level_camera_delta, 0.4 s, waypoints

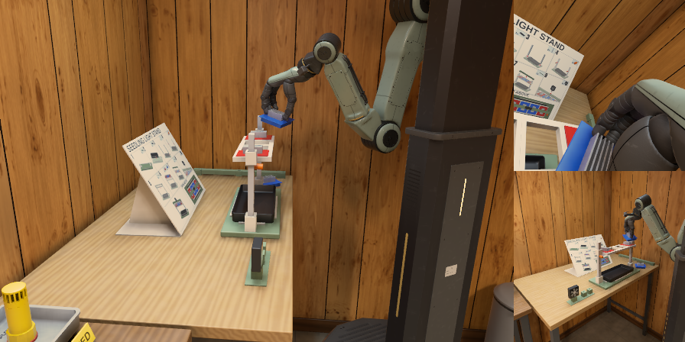R 67 158 1291, -11 97 22, -78 -22 58, 51, tips 19 20 148, 28 91 150, 5 91 149, -16 86 146. Base. Camera 489, 0 27 96, 100 -1 0

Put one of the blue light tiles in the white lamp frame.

R477501431484470499485t501512499i500493499m500495499 B500500500
